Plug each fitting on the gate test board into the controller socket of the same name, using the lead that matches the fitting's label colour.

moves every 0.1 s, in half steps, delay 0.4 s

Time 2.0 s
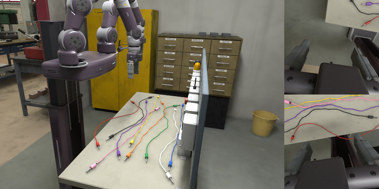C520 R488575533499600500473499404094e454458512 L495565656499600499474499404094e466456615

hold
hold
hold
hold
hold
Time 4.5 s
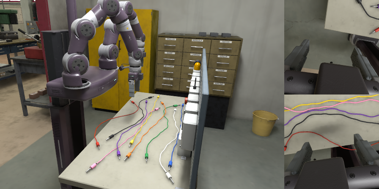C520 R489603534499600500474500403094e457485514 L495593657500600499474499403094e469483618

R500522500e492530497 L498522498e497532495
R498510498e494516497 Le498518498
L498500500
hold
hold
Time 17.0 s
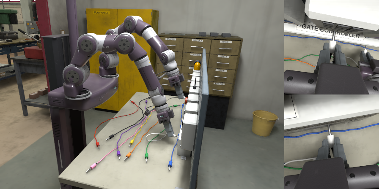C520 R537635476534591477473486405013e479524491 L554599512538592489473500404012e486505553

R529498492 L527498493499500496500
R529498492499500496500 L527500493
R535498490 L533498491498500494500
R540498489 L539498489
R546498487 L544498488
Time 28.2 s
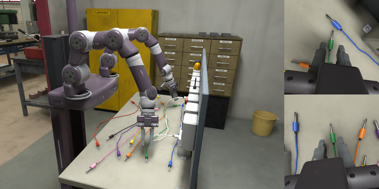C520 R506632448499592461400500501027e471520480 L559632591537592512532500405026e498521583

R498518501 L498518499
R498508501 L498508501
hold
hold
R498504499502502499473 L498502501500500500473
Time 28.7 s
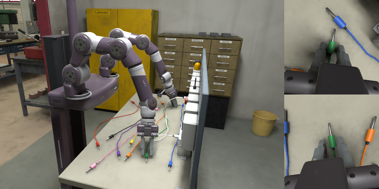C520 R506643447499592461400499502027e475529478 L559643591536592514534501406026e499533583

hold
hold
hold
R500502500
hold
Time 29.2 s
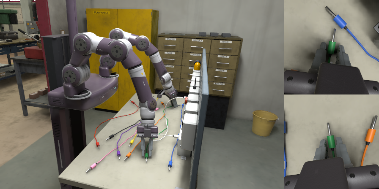C520 R506645448499592461400500502013e475530478 L559645590537592513533500406014e499534583

hold
hold
R497496505500486500500 L493496498502498501500
R494488510500474500500 L489486497505500503500
R486474516498470499500 L480470495507504502500
R471464524499470498500 L473458493509508504500
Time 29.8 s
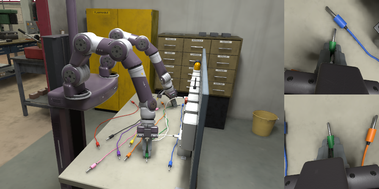C520 R506645448499592461400500503013e475530478 L559645591537592513533500406012e499534583

R446458523502470501500 L474448495509510502500
R422456517505470505500 L478442496504512501500
R406456514507470509500 L482438497505512503500
R402456513507472510500 L484436496507512504500
R417458508505472509500 L484438496505512505500
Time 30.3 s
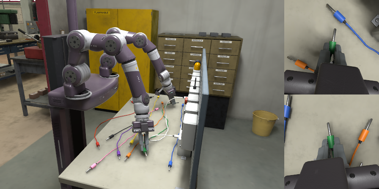C520 R502639452509592462402501478013e468524481 L555638589536592518530507405012e495529581

R438460507502472508500 L485438498502512506500
R479468520499472504500 L487444497501512510500
R515478539499470502500 L492450494499512513500
R541488559501470502500 L495458491496512509500
R552496575502470499500 L497464490493512504500
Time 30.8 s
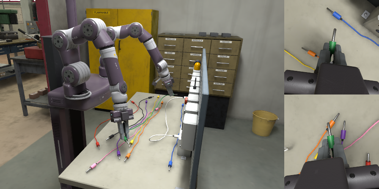C520 R479627456514595471413498451013e446509483 L551621588536592518518512402012e488514580

R554498583499470496500 L497466490488512501500
R553498587496468495500 L497464490485512500500
R547498589498468492500 L497464490487514497500
R545500587498470492500 L497466488490514494500
R544500585498470494500 L497466488494514493500
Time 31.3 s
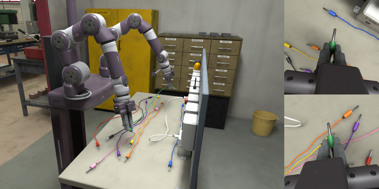C520 R486623470520594474430496428013e445505488 L549609586531594510506509401012e487501581

R550498582500470494500 L499466488498514494500
R563498562501468496500 L509474487498512494500
R576500535500470500500 L520484484498512494500
R590502504500478500500e595494507 L536496482499514496500e504504499
R599502481501488498500 L549504480499514498500
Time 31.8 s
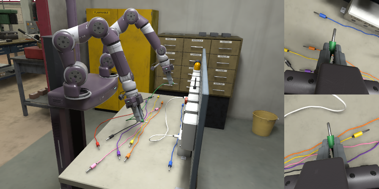C520 R499623494532592478454495411013e448508498 L549599583536593498493500400012e481495584

R600506472504496499500 L555508481499512498500
R595502469503500497500 L549506482499512498500
R570500474503500497500 L534502487499512498500
R541498484505500496500 L519500493499512498500
R519496493 L507498496
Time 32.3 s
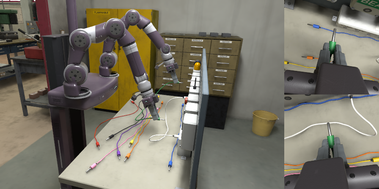C520 R522624498536592486472496404013e466509501 L558598579538592493481500402012e483496583

hold
hold
hold
L498498501
hold
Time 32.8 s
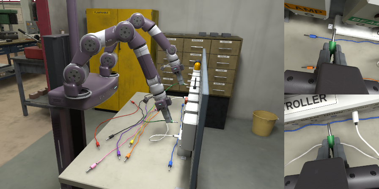C520 R536625494537592490473500404013e478512497 L566599577538592489473500404012e490501583

R498498499
hold
hold
hold
hold
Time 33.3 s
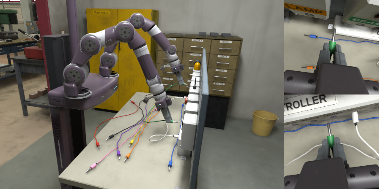C520 R536625494538592489472500404013e478512497 L566599577538592489473500404012e490501583

R498500501 L497498497
R504510513 L494498479
R509522526 L491498461
R513532534 L491498453
R514540536 L491498453
R514534527 L496498462
R511524516 L499498473
R508510506 L504498484
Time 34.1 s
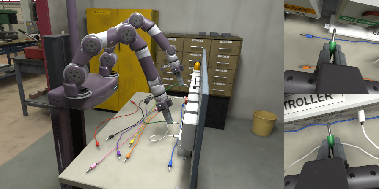C520 R537629498537592489472500404013e479514499 L565599571538592489473500404012e490500581

R506502500 L506498492
R510498497 L507496496
R509498495 L510496497
R507498496 L510498497
R507498496 L507498496
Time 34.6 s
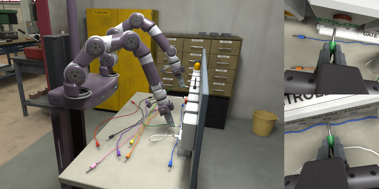C520 R541636503537592489472500404013e484522503 L565599564538592489473500404012e490500577

R503498497 L503498497502500499500
hold
L498498499500500500500
hold
hold
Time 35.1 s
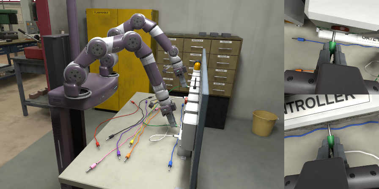C520 R544636502537592489472500404013e486523502 L568599563538592489473500404012e492501577

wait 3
L498496499
hold
hold
R511498495 L509498493
R523498492 L520498490
R525500491 L526498491
R528498490 L530498490498502494500
R528500490499500496500 L530498490
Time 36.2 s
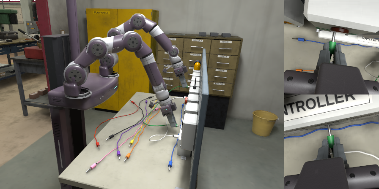C520 R544636502537592489472500404013e486523502 L568599563538592490473500404012e492502576

R532498489 L536498488
R540498489 L541498484
R546500487 L548498485
R550500486 L550498484497500490500
R550502484 L545498483
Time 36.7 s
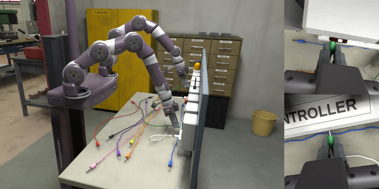C520 R547636501537592490473500404013e489524501 L571599562536593490473500404012e496504576

R546504485 L539498485
hold
L538496487
hold
R532506489 L536496488
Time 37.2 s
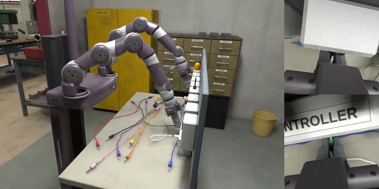C520 R550635500537592489473500404013e491525500 L574599561536593490473500404013e499507575

R517504493 L519498493498502492500
R501504498499502498510 L503500497498502494500
R498504499500502500506 L499500496
hold
R500498500500500500500
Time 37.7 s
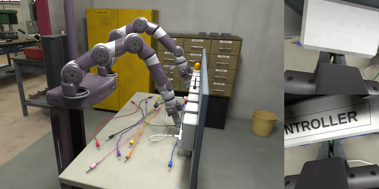C520 R551635500537592489473500404013e491526500 L574599561536593490473500404012e499507575

hold
hold
hold
R494498500
R488498501
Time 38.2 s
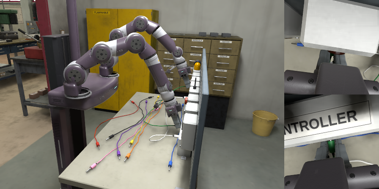C520 R550636500537592489473500404019e490524501 L574599561537592490473500404012e497505575

R486500502
R488500503499500498500
hold
R496498499
hold
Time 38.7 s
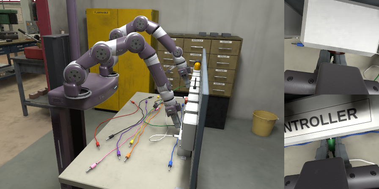C520 R549636500537592489473500404019e489524501 L574599561538592489473500404012e496505575

R498500499500500500481
R498500499
R498498499502500499500
hold
hold
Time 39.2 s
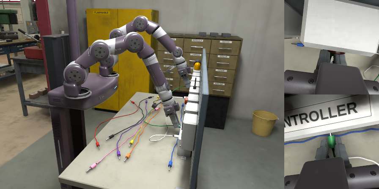C520 R548636501538592489473500404019e488524502 L574599561538592489473500404012e496505575

hold
R507498496499500498500 L501500496
R515498494 L503500495
R523498492499500496500 L505500495
R528496490
R532496489 L507502494
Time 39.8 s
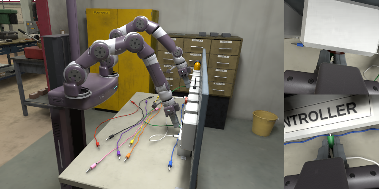C520 R548636501538592490473500404013e488524501 L574599561538592489473500404012e496505575

R534496488
R534496488498502492500
hold
hold
hold
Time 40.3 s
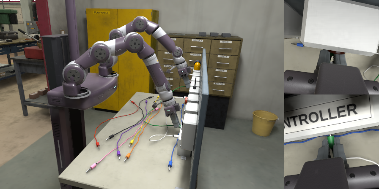C520 R548636501537592490473500404013e490524501 L574599561538592489473500404012e497505575

R535496490
R539494489
R540494489
R539494489 L509502493
R537494490
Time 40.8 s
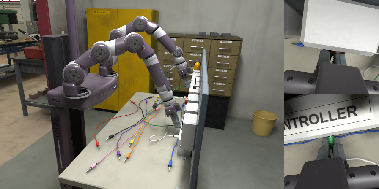C520 R549636500537592489473500404013e490525501 L574599561538592489473500404012e497505575

hold
hold
R513496496500500494500 L499500496
R496498501501500498500 L491500498
R490500503 L487500499501500502500
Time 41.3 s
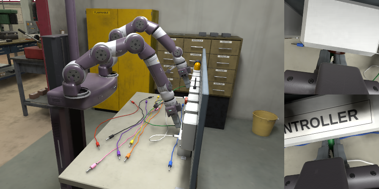C520 R550636500537592489473499404013e491525501 L574599561538592489473500404012e497506575

R490500501
R498500499 L495500497500502500500
R503498497500502500514 L501498496500502500514
hold
R499498498 L498500499
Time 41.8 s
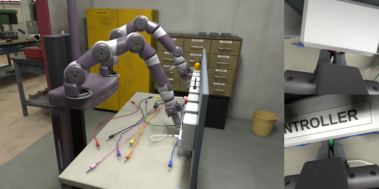C520 R550636500538592489473500404013e489524501 L574599561538592490473500404012e496504576

R496500499
hold
hold
hold
hold
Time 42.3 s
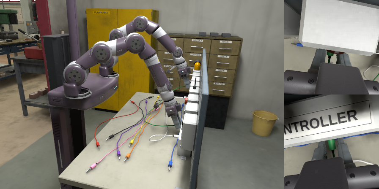C520 R550636500537592489472500404027e490524501 L574600561538592489473500404026e496505575

R492492502 L494492500
R487482504 L488484501500498500500
R471468508500510500500 L474476505500490500500
R454456515502522499500 L460472507500480500500
R436448522502526499500 L441476510500474500500
R423444523502528499500e449442525 L425484514500472500500
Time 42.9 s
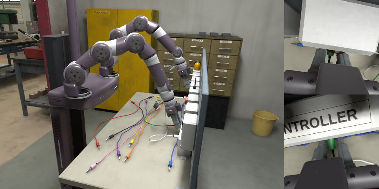C520 R550635500537592489472500404027e489524501 L574599561538592489473500404026e496504576

R415452515502528499500e447444517 L418488519500472500500
R410464506502528499500e447452512 L417490521498470501500
R404482491502528499500 L418494527499470502500
R402494477502528499500 L423496536501470502500
R412500460502528499500 L427496545500470500500e449482512
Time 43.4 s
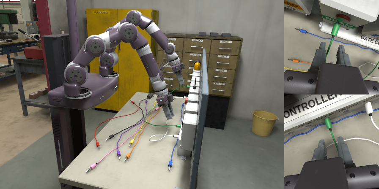C520 R537623505536592483455501411027e478511506 L561593564540592496491500400026e484496576

R426500444502528499500 L433500550500470500500e460478513
R444498424500528500500 L447514550501470502500e482488509
R462496409500528500500 L466530549501470502500e504502505
R470496400500528500500e494496472 L488550547500470500500e528522503
R472494398500528500500 L506564544500470500500
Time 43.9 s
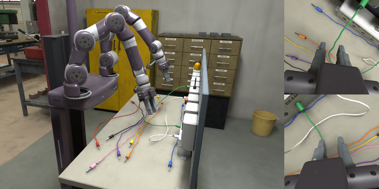C520 R512618501532592476434504425027e464502506 L540592573539592506519498402026e467490579

R471494396500528500500 L514570544500470500500
R472496398500528500500 L518568543500470500500
R481498401499528498500 L530562535499470498500
R498504409499528498500 L548554524499470498500
R528516422500528500500 L566546513501470498500
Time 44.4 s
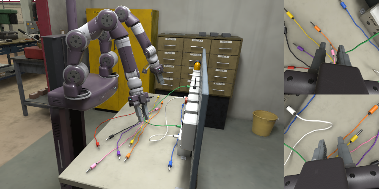C520 R502617480526592470418505442027e459500494 L532600584536592515543498410026e470493581

R559528434498528501500 L580538503501470498500
R576534444498528499500 L585536499499470498500
R581536448499528498500 L585534499499472498500
R582536450499528498500 L581532498499472498500
R576534454499528496500 L574530498499470498500
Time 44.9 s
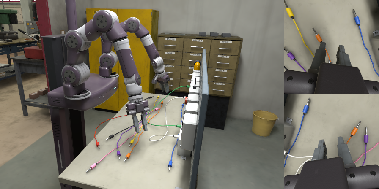C520 R499617454519592466406507466027e462502480 L541618593530592524567497426026e486509581

R557524466499526496500 L558522499499470498500
R537514477499524496500 L537512498499474496500
R518504489499514498500 L516504500499484496500
R503500497499504498500
hold
